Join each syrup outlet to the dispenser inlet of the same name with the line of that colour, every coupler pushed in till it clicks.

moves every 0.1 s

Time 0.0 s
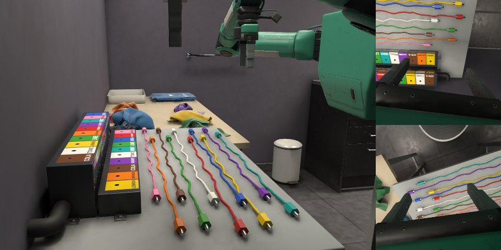C513 R549513523500600500502500400110e547493608 L495497405500600500502500400110e566480360

R501499501 L501499501
B503499506
B509496521
B515492537
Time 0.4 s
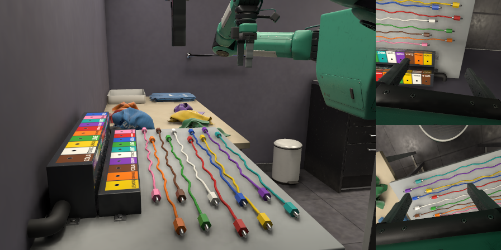C513 R546513520500600500507500400110e542493606 L496497400500600500507500400110e568480359

B518490544
B517492539
B511495524
hold
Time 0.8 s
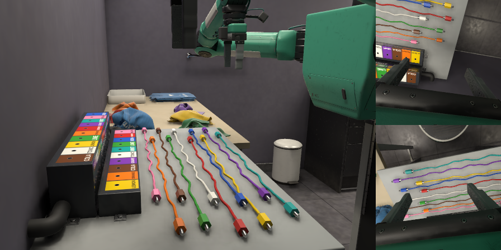C513 R536513512501600500516500401110e524493597 L498498388500600501516501401110e577480353

hold
hold
hold
R498501500
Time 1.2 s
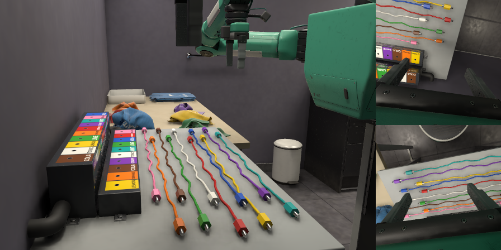C513 R538513512500600500516500401110e524493597 L500497388500600501516501401110e577480353

hold
hold
hold
hold
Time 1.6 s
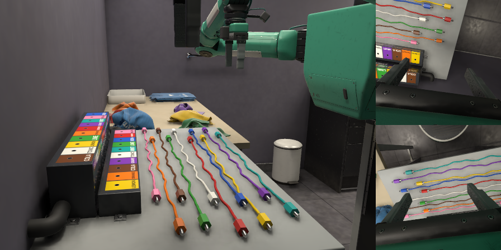C513 R538513512500600500516500401110e524493597 L499497389500600501516501401110e577480353

R499500502500501500460 L501500502500499500460
R488503509501507502460e506490513 L498505505498493501460e499496502
R476507517503514504460e513478524 L495511510496486503460e500491502
R465509525504520506460e518471530 L494515516494480505460e499485504
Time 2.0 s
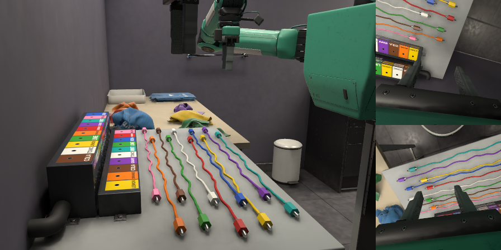C513 R530515517497600503502503400051e527488602 L498501391497600496530497405055e577478354

R456511530505525508468e520470529 L493519519492476505463e497481507
R452512532505527508500e519470523 L492521519492474506500e491486510
R451512532505527508500e514479515 L491522518492473506500
R451512532506527509500e508493510 L491522518493473506500
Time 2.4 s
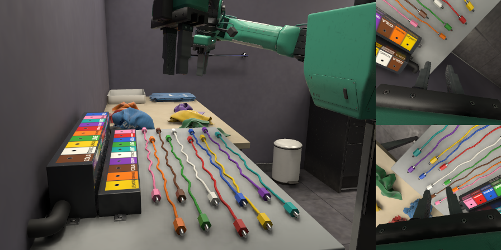C513 R510521531489598514462509408030e535476612 L494510399494598482565491425029e574473357

R452512531506527509500e502503504 L491522518493473506500
R452512531506527509500e499506501 L492522518492473506500
R453512531506527509500e497505498 L492522519492473506500
R453512531506527509500e495505495 L492522519492473506500e476498525
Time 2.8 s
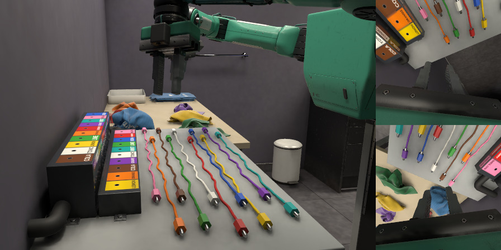C513 R489527545487595528428510432030e535478613 L490521407495595469590491458029e566474365

R453512530506526509500e493505491 L492521518492473506500e477493528
R453513530506526509500 L492521518492473506500e477497529
R454512530506526509500 L493520518493474506500e477499530
R460510526505523508500 L494518515494477505500e480497529
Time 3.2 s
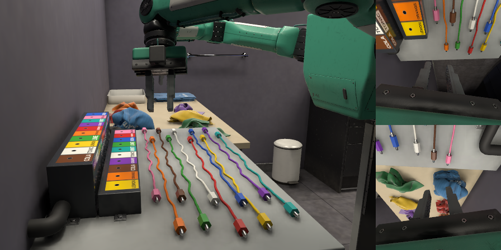C513 R468532558490591541406505466030e532480610 L486530415503590457600496497029e556472377

R468508520504519506500 L495514512495481504500e483500525
R477505513503513505500 L497510509496487503500
R485503509502509504500 L499507506497491502500
R493501504 L500503502
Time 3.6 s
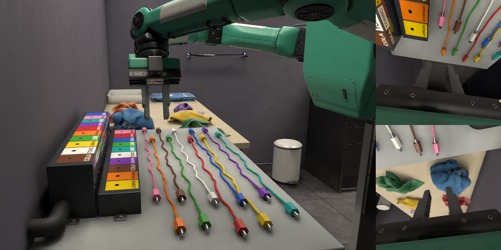C513 R459535565493588546401501484030e529481605 L484535419508588453599500516029e551472385

L501501500500499501500
R501499498500500501500
R502499498
hold
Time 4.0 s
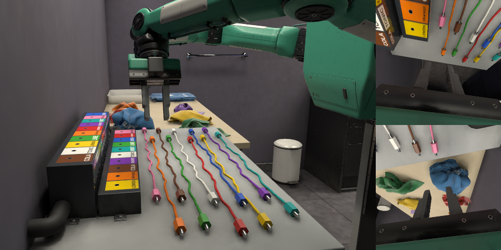C513 R459535564492588546401500484030e529481605 L484535419507588453599500516029e551473385

L501499500
hold
R502498499 L502498500
L503498499
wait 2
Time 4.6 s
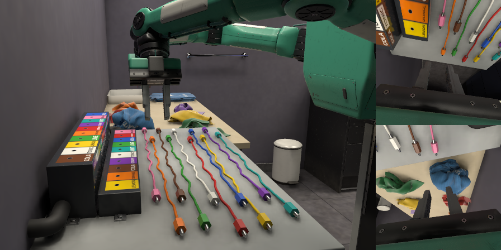C513 R459535564492588546401500484030e529481605 L484534419507588453599500516029e551472385

hold
R501500500 L501501500
R502505500e498508496 L501505500e498508503
R502512500e498515496 L501512499e498515503
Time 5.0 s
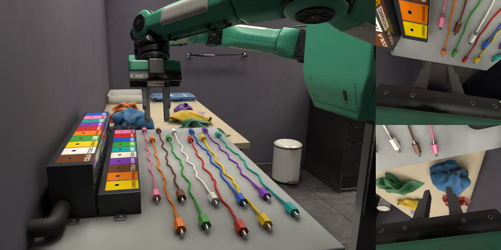C513 R459537564492588546401500484030e529482605 L484537419507588453599500516029e551473385

R501518499e498521496 L501519499e498522502
R500522499e497523496 L501523500e498524502
R501525500e497525496 L501525500e497525502
R502520500e498521497 L501520500e498522502
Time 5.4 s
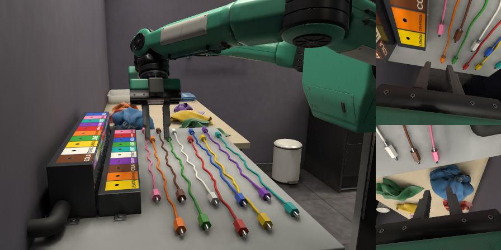C513 R459547564492588546401500484030e529492605 L484547419507588453599500516029e551483385

R502518500e498520497 L502518500e498521502
R502516499e498519496 L502517499e499520502
R501519499e498521496 L502520499e498522502
R501518499e498521496 L501519499e498522502
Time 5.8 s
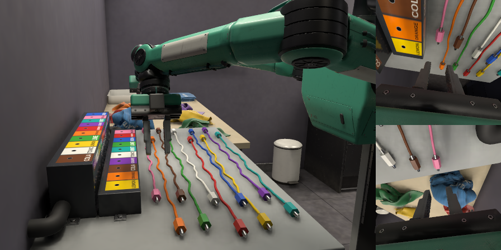C513 R459556564492588546401500484030e529500605 L484555419507588453599500516029e551491385

R501518500e498521497 L501518500e498521503
R501518500e498521497 L501518500e498522503
R502520500e498523497 L502521500e498523502
R501518500e498521497 L501519499e498521502
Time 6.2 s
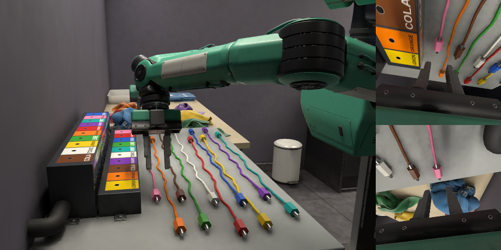C513 R459564564492588546401500484030e529509605 L484564419507588453599500516029e551500385

R501517500e498519496 L501517499e498520502
R501515500e498518496 L501515500e499520502
R502511499e498517496 L502511500e499517502
hold
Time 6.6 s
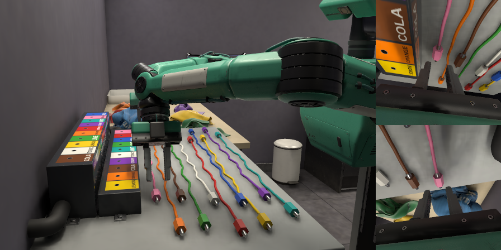C513 R459570564492588546401500484030e529516605 L484570419507588453599500516029e551507385

hold
hold
hold
hold
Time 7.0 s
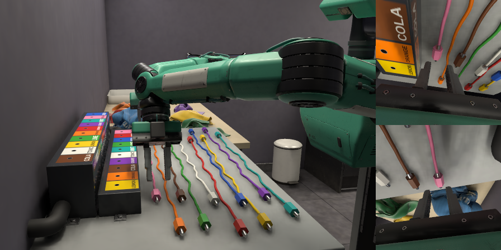C513 R459570564492588546401500484030e529517605 L484570419507588453599500516029e551508385

R498512502 L497512500500499500500
R497524503 L495523501
R498524502 L496523501
R500514500 L499514500
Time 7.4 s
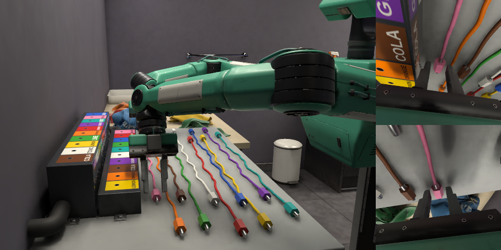C513 R458579565493588546401500484030e528520605 L482578419508588453599500517029e549512386

R502505500501500500500 L502506499
L502501499
R501499499500500500500
R500499500500500500470 L501500500500500500471
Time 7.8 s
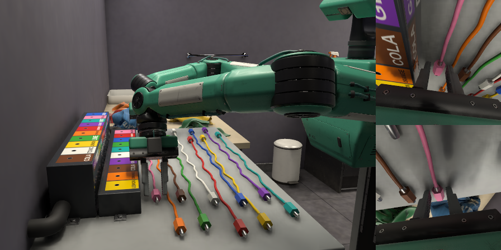C513 R458579565493588547401500484030e528521604 L482579419508588453599500517029e549513386

R501499500
hold
hold
R501499499
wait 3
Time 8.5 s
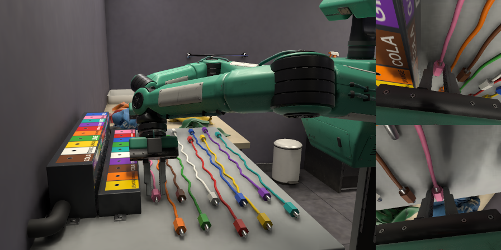C513 R458579565493588547401500484020e528521604 L483579419508588453599500517019e549513386

R501485499494500499500 L501486500506500501500
R501473499487501498500 L501473501513499502500
R502469500480504498500 L501470504520496504500
R501475501476507497500 L500477507524493506500
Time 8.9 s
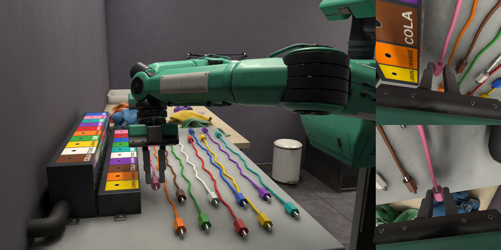C513 R458571565495595531401500486020e531519609 L482570420506595470598500519019e553510380

R500480501473509497500 L498481509526491507500
R499484502473511498500 L497483511526490507500
R499486504474512499500 L497483513525489508500
R499486505474512500500 L497483515525488509500
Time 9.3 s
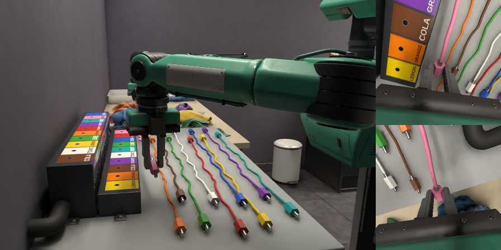C513 R457564566500600492400500502020e537522618 L481563425497600507594500534019e560514369

R499488507475512502500 L497483516524487510500
R498489507475514503500 L496483518523486512500
R499491505476515504500 L495483521521485513500e516510483
R498491504476516505500e522511523 L495483523520484513500
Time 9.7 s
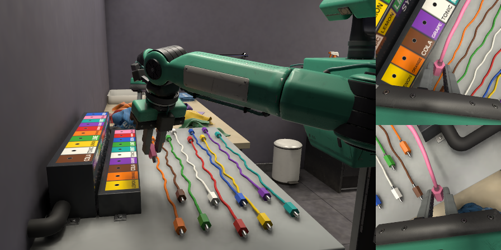C513 R456559569490590458402500522020e546528628 L479556433477590537585501553019e568519360

R498491502477516507500 L494482525519484514500
R499491499478516508500 L494482526518484515500
R499492498479517509500 L493483530517483516500
R499493498481518510500 L491482537515482516500
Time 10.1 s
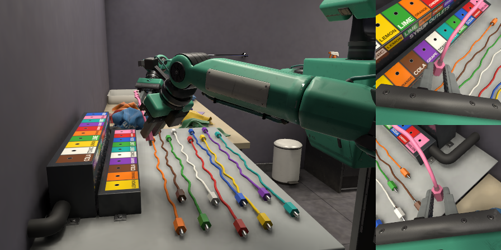C513 R455556569467570437411500546020e558532638 L476548444449570549569500572019e573522356

R500494494486517508500 L490484548511483513500
R503495489491514506500 L489486557506485510500
R506497480495511505500 L489489562503488507500
R508498473496509504500 L489492563502490505500e459495547
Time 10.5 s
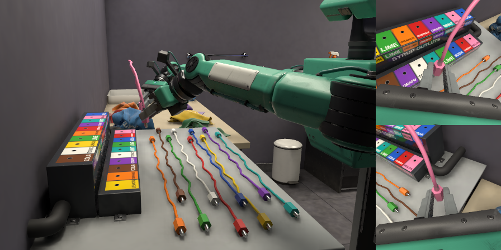C513 R455554565447556437423500564020e566534643 L471542467429556543552501586019e561520367

R510497467497508503500 L489493563502490504500e460497552
R511498463498507502500 L488493561502491504500e463498556
R511498455498508503500 L485495557502491505500e467499559
R510498449497509503500 L479496551502491505500
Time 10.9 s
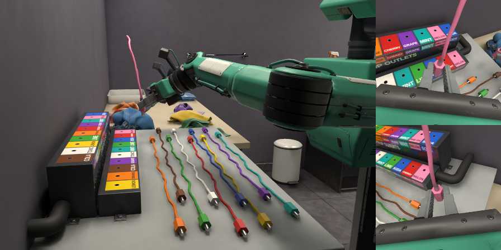C513 R459554549438552441431499573020e563533642 L465540494421551534540500592019e546518391

R502498451497508503500 L467498531502492504500
R492499456497507503500 L456499512501495502500
R482501465 L453500500501497501500e491504527
R476503473500502500500 L455499497500499501500e494502523
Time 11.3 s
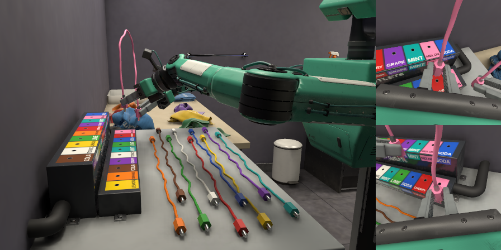C513 R455554530430547446438500579020e551535633 L448540503417548528532499595019e539520407

R476504479500501500500e475501477 L457499497e494503524
R480504483 L458499498e493505529
R484504487 L465500500e494505529
R488505490 L472502503e495505529
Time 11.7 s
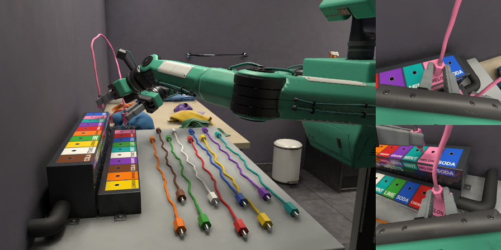C513 R446556523430547446439500579020e542536625 L430540504417547528532500595019e537521419

R492503493 L480502503
R495502496 L487501502
R499500497 L494500500
hold
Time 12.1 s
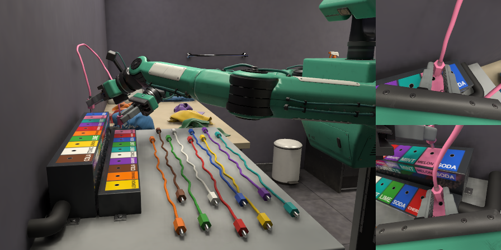C513 R443558521430547446439500579020e540536622 L423541506416547528532500595019e536522426

hold
hold
hold
hold
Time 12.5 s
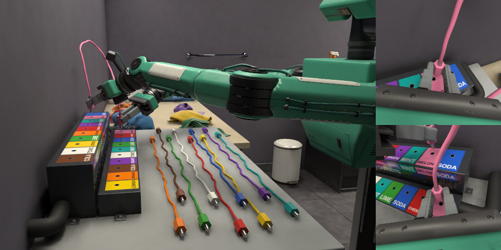C513 R443558521430547446439500579020e540536622 L423541506416547528532500595019e536522426

hold
R502503500 L503504497
R503508500 L504508496
R503509499 L503509496
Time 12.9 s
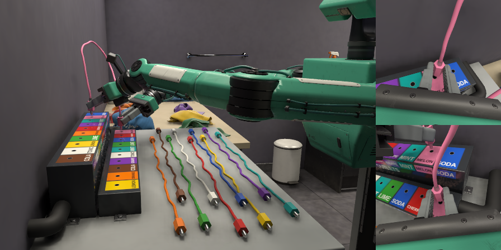C513 R443560521430547446439500579020e540537622 L423543505416547528532500595019e536523424

R502507499 L502508498
R501508499 L502509500
R501511499 L502511500
R501514499 L501514500
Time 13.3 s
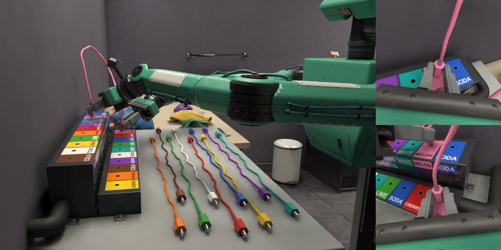C513 R443563521430546446439500579020e541539622 L424547505416546528531500595019e536525424

R501515499 L501515500
L501514500
L501509500
R500504499 L501504500
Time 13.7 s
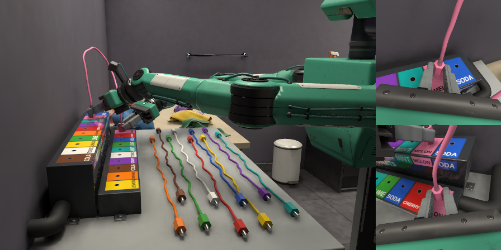C513 R443565521429545446439500579020e541541622 L424548505415545528531500595019e536527424

R500498499 L501498500
R500497499 L501497500
hold
hold
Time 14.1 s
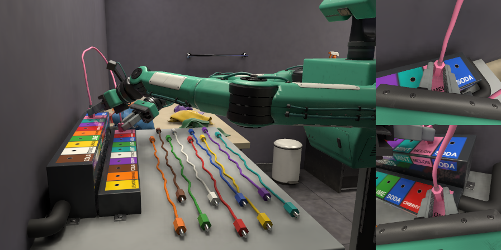C513 R443565521430547446439501579020e541540622 L423548505416547528532500595019e536526424

R501497499501500501515 L502497500500500500515
R501497499500500501510 L502497500500500500510
hold
hold
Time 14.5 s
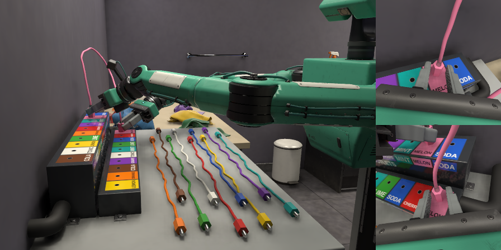C513 R443564521430547446439500579030e541540622 L424547505416547528532500595029e536525424

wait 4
L502499498
hold
hold
hold
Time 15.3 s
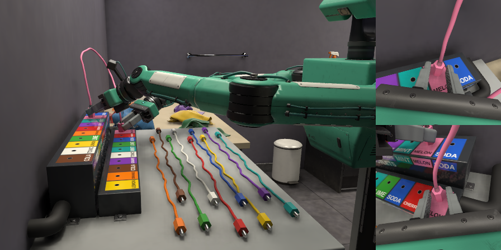C513 R443564521430547446439500579030e541540622 L424548505416547528532500595029e536525424

R507496504e503496504 L511495494
R514493510e509494511 L522492490
R519490513 L533488490
R521490514501500500500 L541488495e507492471
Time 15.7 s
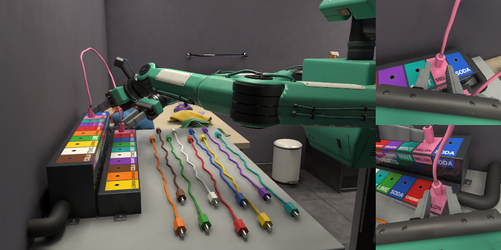C513 R448562525430547446439500579030e544538627 L432545502416547528531500595029e537524415

R522489516 L544490499e507492474
R522488517501500499500 L546493500e506496478
R522487517502499499500 L550496500e507496478
R522488515504497498500 L552499496499501498500e508496477
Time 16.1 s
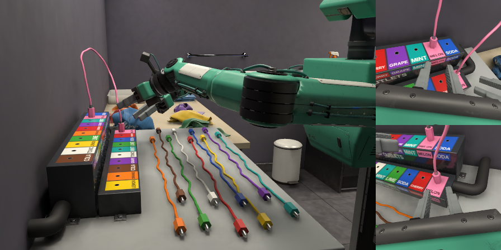C513 R457557532430548447439499579030e553535634 L451542501416547528532500595029e540521404

R519492509508495497500 L552502484495503496500e512492470
R515497503512494496500 L549504469492505493500e517488463
R511501498514493495500 L539507453491507491500e523488456
R508502497514492495500 L529509443490507490500e527492453
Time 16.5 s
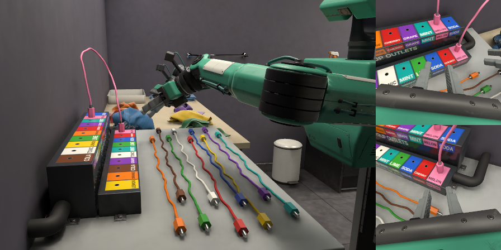C513 R464556535438560450432491573030e554531635 L471544489422556528538507592029e548516387

R506503497513492495500 L523511439489507490500e530494454
R505503499513493495500 L520512438489507489500e531495458
R504503498514493495500 L517512437489508489500e533496460
R504503498515492495500 L516511436489508489500
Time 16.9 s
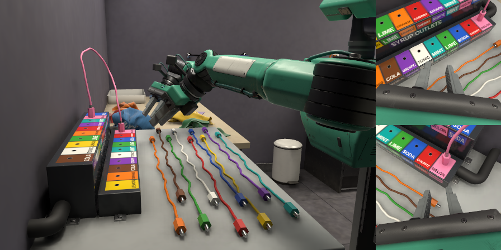C513 R465558534449574457423483562030e549527631 L479549463435571526550515586029e561514368

R504504497515492494500 L515512435488508489500
R503504498516492494500 L514513435487509488500
R503504499517491494500 L513514435486509487500
R504505499518490493500 L514514436485510486500e520497485
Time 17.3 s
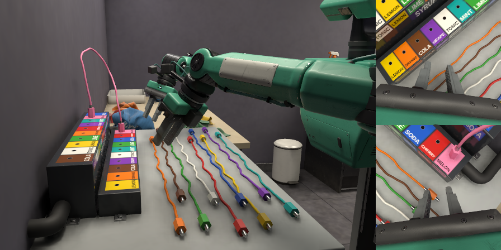C513 R466560533461587470414478546030e542523624 L485555435451585518563521575029e574515356

R504505499520489492500 L514515437483511485500
R504506499522488492500 L514515439482512484500
R503506499522488492500 L513515444481512483500
R503507500522488492500 L512514451480512483500
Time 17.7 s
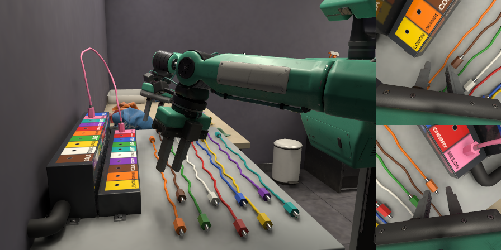C513 R468563533476597493405478523030e534518612 L490562409473596501580521556029e579513352

R503507500522488492500 L511513461481512483500
R503508500523488492500 L510513467481513483500
R503511501523488492500 L509514472480513484500e484492514
R503513501522488492500 L509513476480512484500
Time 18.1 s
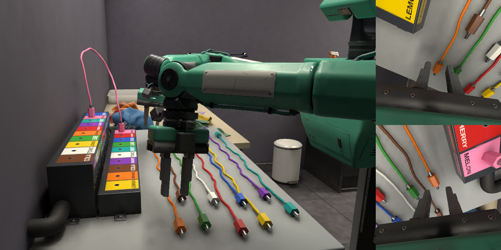C513 R469567532487597522401487499030e526514598 L494568394495597477593513534029e575511356

R503512501519490493500 L507510482483510486500
R502510500516491495500e490498472 L505509486486509488500
R501507500512494496500e494494478 L504507490490507492500
R502504501508496497500e496494484 L503504494493504495500
